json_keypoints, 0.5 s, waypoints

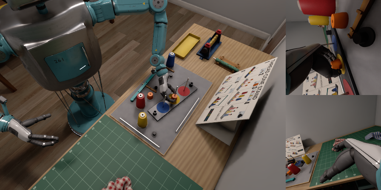R 448 -205 209, 10 86 -50, 99 -12 0, 96, tips 15 -12 123, 21 106 124, 4 106 125. L 560 384 43, 64 41 -65, -57 82 -4, 38, tips 15 -20 124, 21 -73 126, 4 -73 125. Base. Camera 878 -73 860, -44 33 -84, 59 81 1
{"right": {"points": [435.3, -308.1, 269.5, 390.2, -197.9, 209.5, 505.3, -212.1, 209.1], "thumb": [15.0, -12.0, 123.1], "index": [21.2, 105.6, 124.2], "middle": [4.0, 106.3, 125.3]}, "left": {"points": [483.1, 334.4, 120.4, 543.7, 407.2, 41.4, 576.5, 359.9, 43.9], "thumb": [15.4, -20.4, 124.4], "index": [21.3, -73.2, 125.6], "middle": [4.4, -72.8, 125.0]}, "base": [0.0, 0.0, 0.000]}

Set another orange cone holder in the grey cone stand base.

{"left": {"points": [443.3, 318.5, 164.6, 496.3, 390.1, 78.2, 535.8, 340.9, 84.9], "thumb": [15.5, -17.4, 124.4], "index": [21.3, -76.2, 125.6], "middle": [4.3, -75.8, 125.0]}, "base": [0.1, 0.0, 0.000]}
